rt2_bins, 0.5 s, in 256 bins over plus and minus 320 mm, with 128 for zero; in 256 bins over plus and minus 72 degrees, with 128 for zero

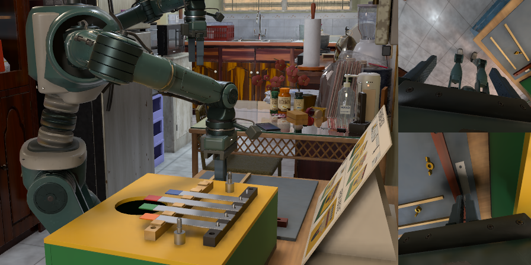R 339 -385 107, 0 0 -100, -53 -85 0, 6. L 395 133 349, 0 0 -100, 0 -100 0, 110. Base. Camera 36 -1523 498, 21 95 -22, 98 -22 -1

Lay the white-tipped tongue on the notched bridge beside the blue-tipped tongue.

0 129 130 116 128 128 128 236 128 128 128 128 128 128 0 128 128 128
